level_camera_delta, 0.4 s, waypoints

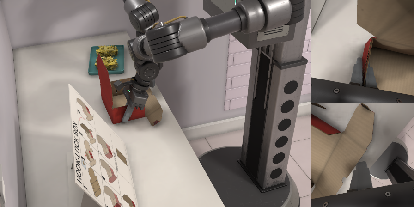R -40 947 1478, 1 100 1, 42 -2 91, 0. L -135 973 1297, -40 91 -13, -32 0 95, 3. Base. Camera 991, -2 58 82, 100 3 0

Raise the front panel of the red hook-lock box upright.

R466474494497447516501 L501500501500501500497 B500500500
